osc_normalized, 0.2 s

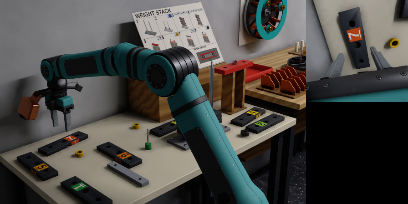R 927 148 81, 0 0 -100, -98 -20 0, 65. Camera -451 761 719, 74 -57 -35, -61 -79 -3

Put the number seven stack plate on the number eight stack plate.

[0.000, 0.000, -0.181, 0.000, 0.000, 0.000, -0.18]
